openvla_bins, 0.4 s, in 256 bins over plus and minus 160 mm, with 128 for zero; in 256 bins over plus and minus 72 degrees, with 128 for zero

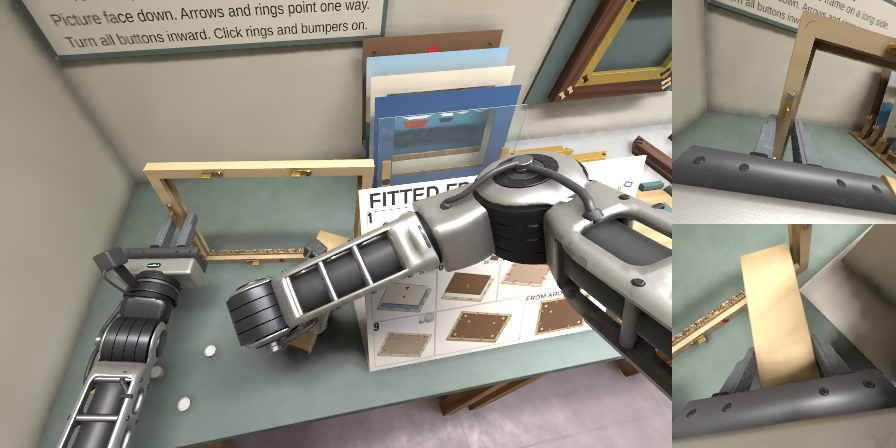R -48 131 536, 17 16 97, 94 27 -20, 72. L -268 -7 529, -2 -77 63, 100 -2 1, 21. Base. Head 5 50. Camera 533, 0 -64 -76

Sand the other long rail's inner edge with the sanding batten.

142 98 154 128 128 128 142 128 128 128 128 128 128 0 128 128 128 128 128
